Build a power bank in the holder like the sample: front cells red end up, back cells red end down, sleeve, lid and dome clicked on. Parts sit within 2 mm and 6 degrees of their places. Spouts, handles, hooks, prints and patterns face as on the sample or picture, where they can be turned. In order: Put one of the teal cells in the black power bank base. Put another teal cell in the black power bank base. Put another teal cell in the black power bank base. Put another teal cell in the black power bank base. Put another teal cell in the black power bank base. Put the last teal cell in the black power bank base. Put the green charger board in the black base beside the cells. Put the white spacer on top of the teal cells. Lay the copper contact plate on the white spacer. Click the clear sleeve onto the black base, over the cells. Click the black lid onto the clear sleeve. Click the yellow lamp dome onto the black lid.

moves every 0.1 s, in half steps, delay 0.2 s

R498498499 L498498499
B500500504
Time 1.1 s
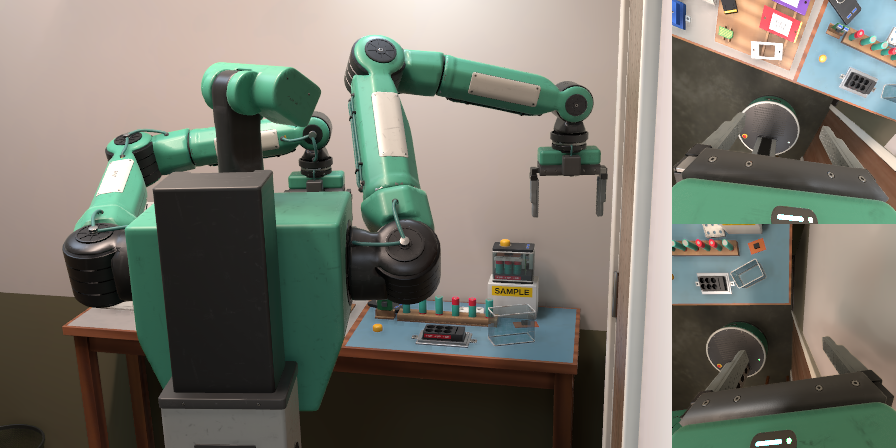C516 R605618665499600500599501490110e515542658 L485630696500600501599500490110e393586695

B500500515
B500500529
B500500542
B500500554
B500500563
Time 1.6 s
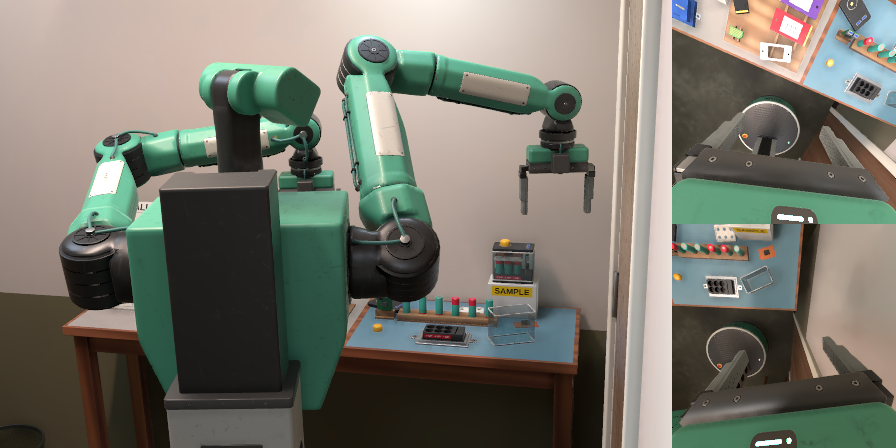C516 R597618677499600500600501498110e508542663 L475630698499600501600501498110e383586690

B500500568
B500500571
B500500570
B500500567
B500500560
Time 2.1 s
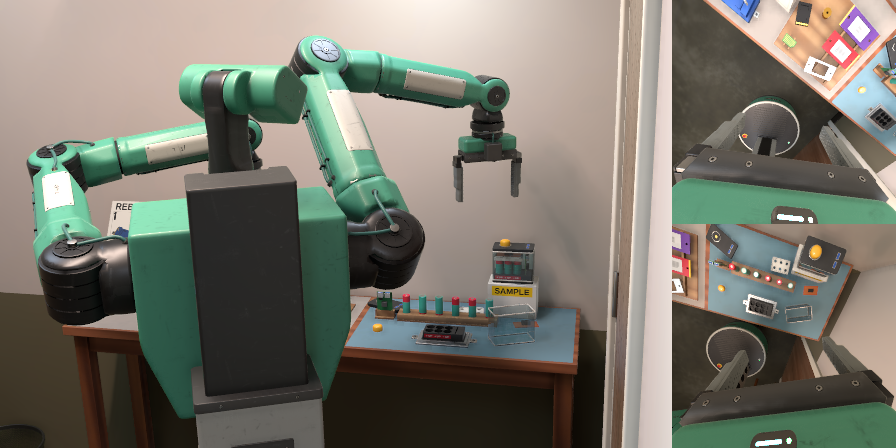C516 R566618710499600500597501524110e483542673 L442630698500600500597500524110e356586666

B500500551
B500500539
B500500526
B500500512
hold
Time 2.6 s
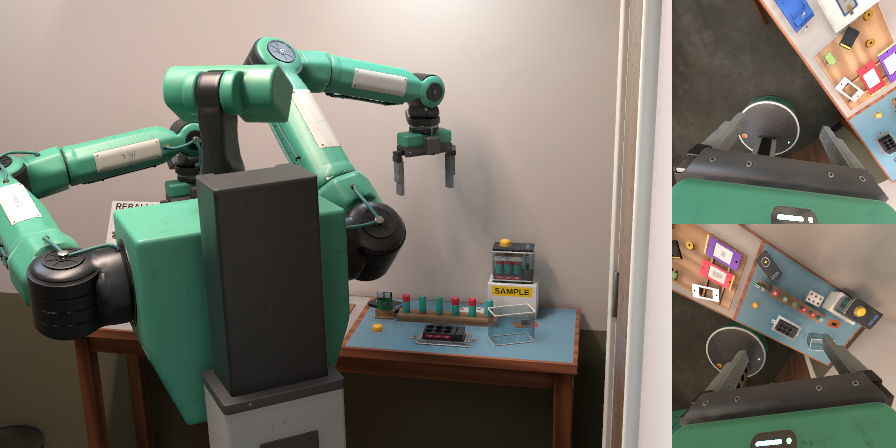C516 R540618727500600499591500540110e465542676 L421630694500600500591500540110e341586647

hold
R500498497
hold
hold
hold
R497514500500496500460 L487498487
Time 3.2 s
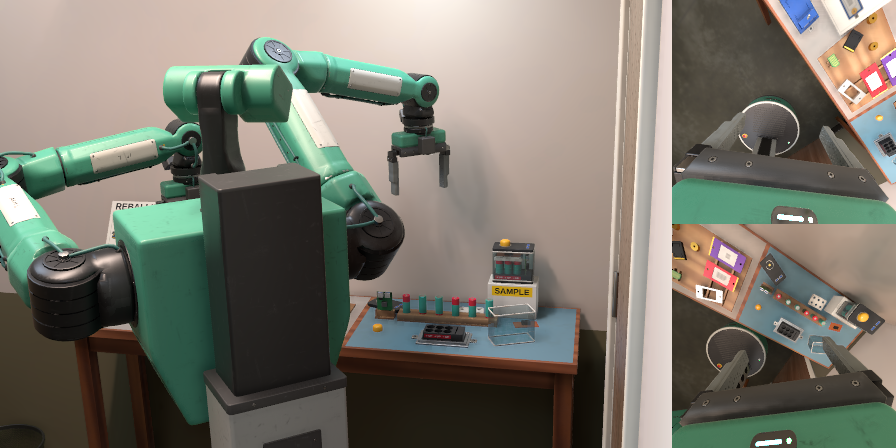C516 R540618727500600500591501541110e465542676 L420630694499600500591500541110e341586647

R495536506500490500460 L471498476
R491560511500488500460 L449498464
R487578516500488500460e502526530 L437498454
R486586517500490500472e503530531 L432500447
R488588518503490500500e503536534 L430498446
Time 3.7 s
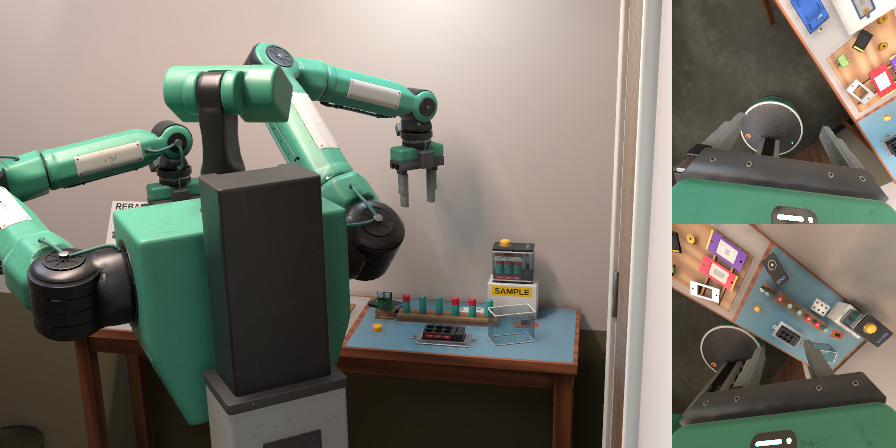C516 R538631730499600499588501548037e465546680 L410630687499600501591500541110e331587640

R488590518503488500500e504538537 L430498446
R488588518500488500500e507538536 L434498449
R488586518500488500500 L440500454
R489584517500488500500 L449498461
R490580515503490500500 L466498472
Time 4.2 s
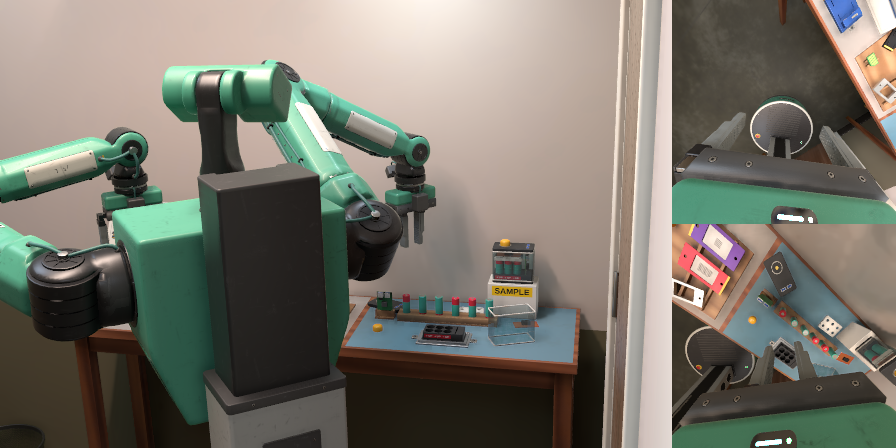C516 R535656735500600499582501557030e467556690 L392630673500600501591500541110e315590623

R490574515503490500500 L480498484
R491566514500488500500e511534527 L492498491
R494558511500488500500 L498498496
R496540505502490501500
R497524500502490501500
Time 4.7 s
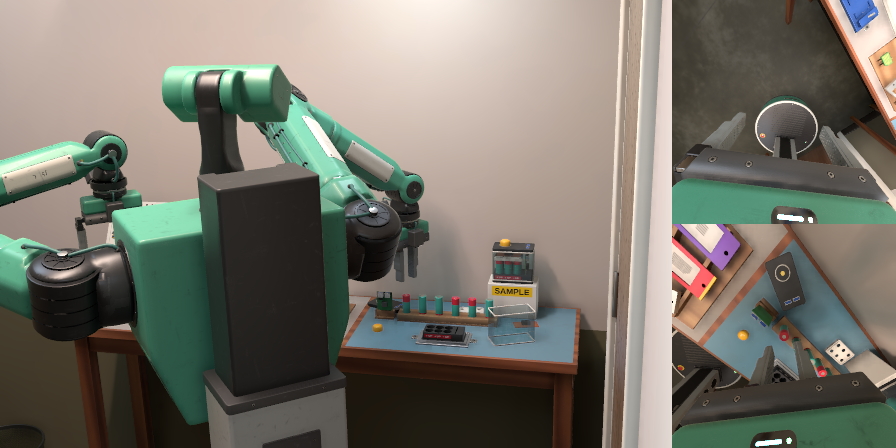C516 R532676739500600499575501566030e470566698 L386630669500600500591500541110e311591617

R498510499
hold
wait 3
R501496498
L501496496
R500496497
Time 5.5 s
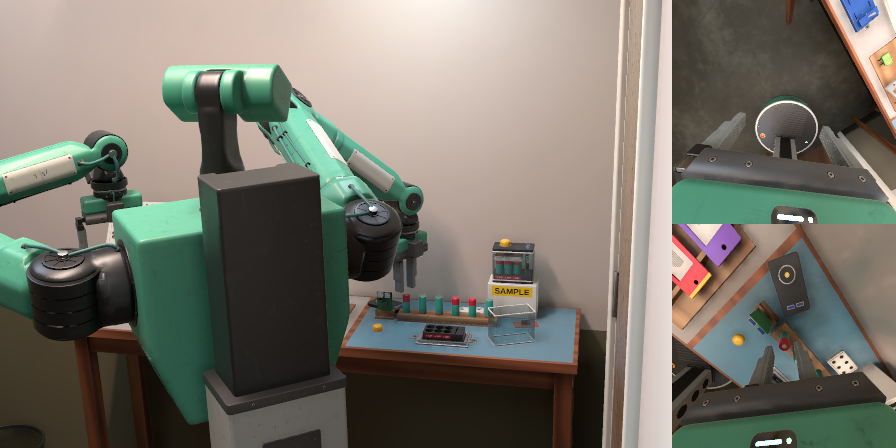C516 R532680740499600500572501569030e471567699 L386630669500600500591500541110e311591617

L500498497
hold
hold
R503516497
R504534495498498499500
R504536495
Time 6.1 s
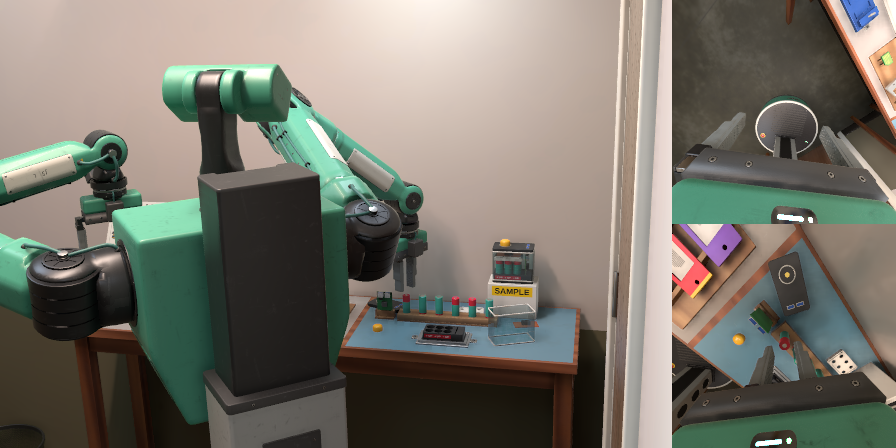C516 R532680740499600500572500569030e471568699 L386630669500600500591500541110e311590617

R501526498501500498500
R501512498
hold
hold
R500498497500500500470
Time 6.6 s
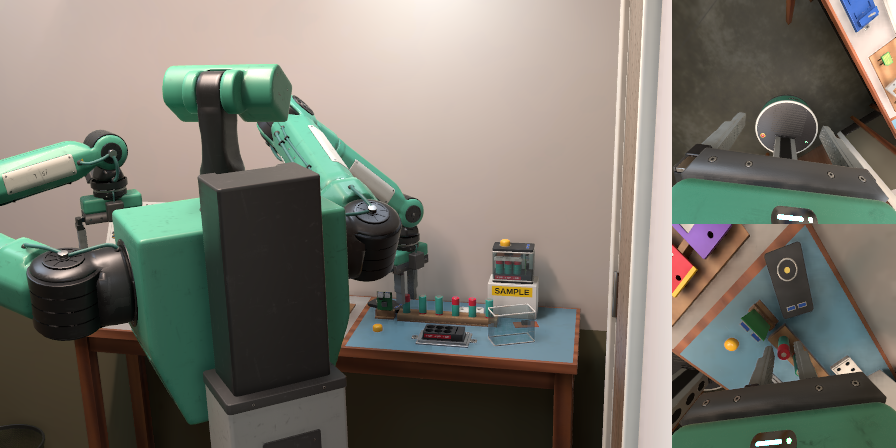C516 R532687739501600500572500570030e472572701 L386630669500600500591500541110e311590617

hold
hold
hold
R500496500
R500480500
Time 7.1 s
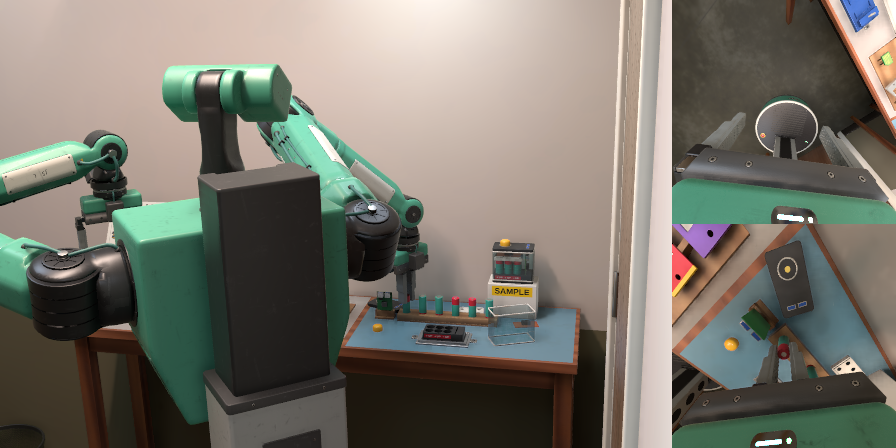C516 R532687739501600500572500570016e472572701 L386630669500600500591500541110e311590617

R501462496
R505452484500496500500
R508454468500490500500e504462480
R518468443500482500500
R524484419499472502500
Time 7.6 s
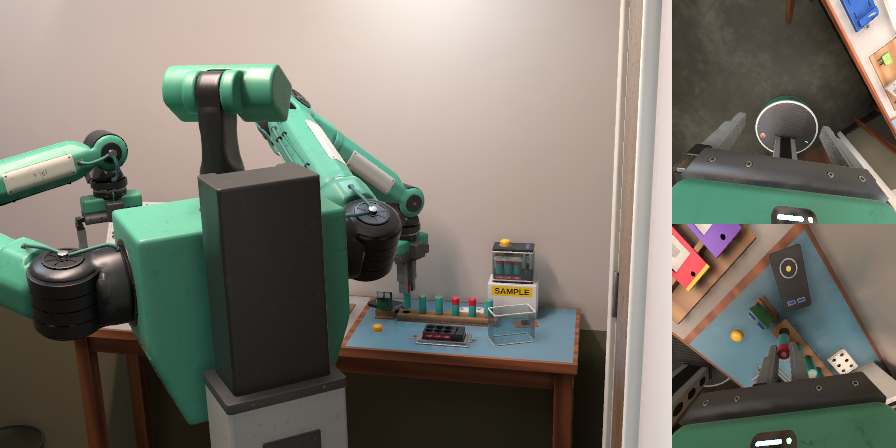C516 R533678736501600500569500572016e471565697 L386630669500600500591500541110e311591617

R528498409500468500500
R528508409500470500500
R526512418500470500500
R521514432500468500500e552474499
R515516453500468500500e547482502
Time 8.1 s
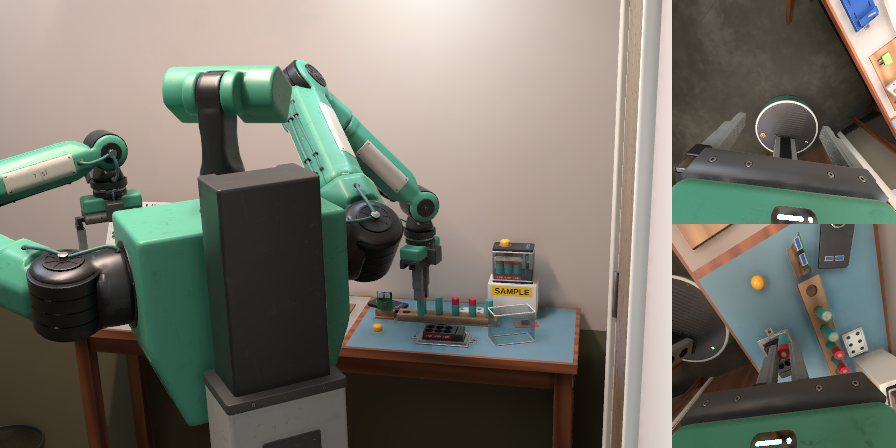C516 R540678713500600500546500589016e481553694 L386630669500600500591500541110e311591617

R509514474498472499500e533492504
R502508488498482499500e513500503
R500500497e500504503
Re496504502
hold
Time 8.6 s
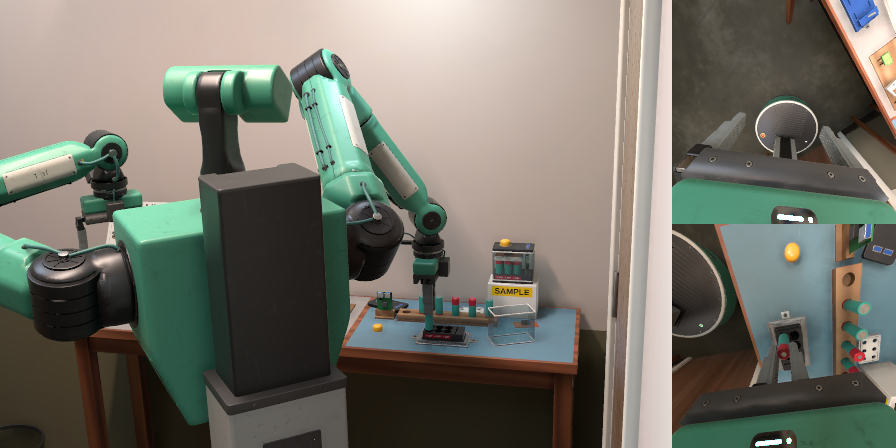C516 R542681706500600500527500596016e490550694 L386630669500600500591500541110e311591617

hold
R500500497
R500502497
R500506497
R501508498
R501506498
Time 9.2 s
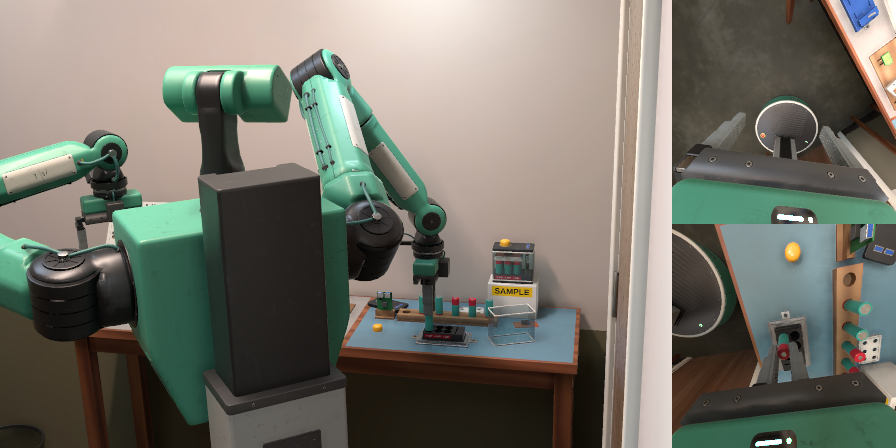C516 R542682706500600500528500596016e490550694 L386630669500600500591500541110e311591617

R500506497
R500508497
R500508497
R501506498
R501506498
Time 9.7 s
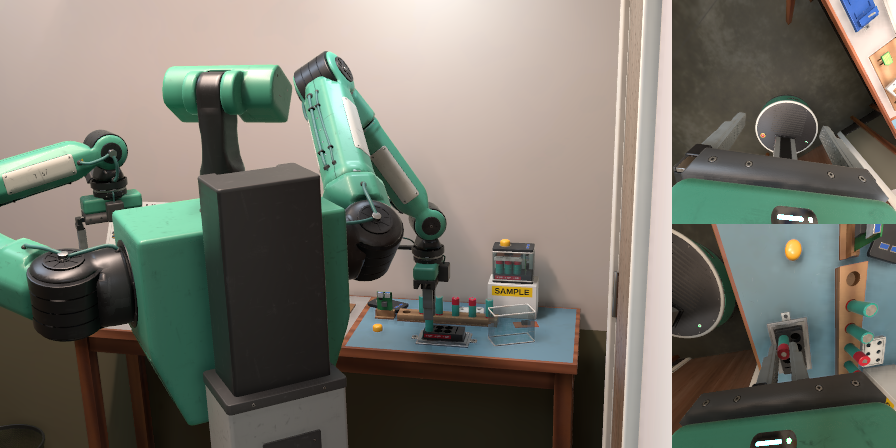C516 R542684706500600500528500596016e492552696 L386630669500600500591500541110e311591617

R500506497
R500506497
hold
hold
R500498497
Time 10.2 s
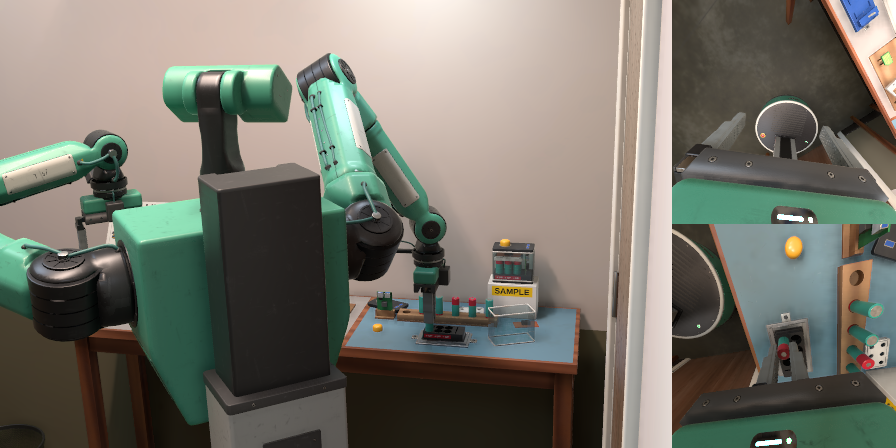C516 R542686706500600500528500596016e493552697 L386630669500600500591500541110e311591617

hold
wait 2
R501498498500500500510
R501498498500500500505
hold
hold
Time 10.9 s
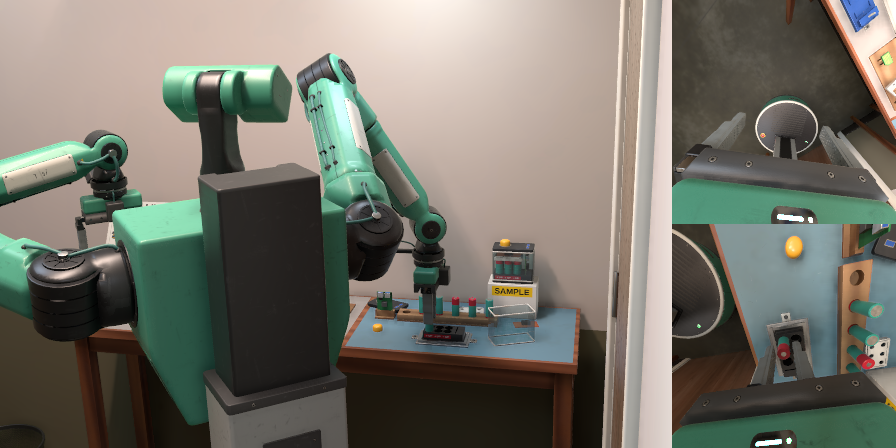C516 R542686706500600500528500596021e493553697 L386630669500600500591500541110e311591617

R498492499
R498478499
R499462502502500501508
R501454508
R500456526500492500500
R500472554500478500500
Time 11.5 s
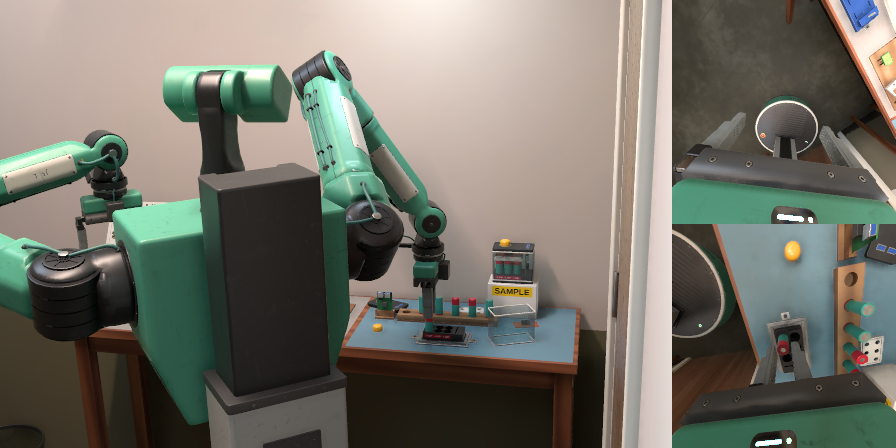C516 R542680707500600500528500596029e489549693 L386630669499600500591500541110e311591617

R502490577500470500500
R503504588500468500500
R505512586500468500500
R503514575500468500500e515532525
R500516557502468501500
